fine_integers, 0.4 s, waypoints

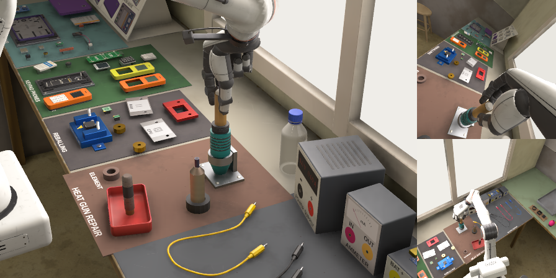R 585 -89 190, 1 0 -100, 26 97 0, 20, tips 21 44 176, 34 86 178, 9 85 177, -14 60 80, -31 59 72. Camera -26 -1166 844, 41 75 -52, 88 -48 -1
58468,-8936,18952,4035,31065,10,2046,2083,4363,17643,3372,8579,17801,852,8501,17712,-1415,6020,7973,-3110,5914,7215

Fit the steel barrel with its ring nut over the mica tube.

58113,-9265,23638,4033,31058,8,4771,2122,2901,17646,3375,10233,17800,854,10237,17765,-1413,5704,8598,-3067,5701,7686
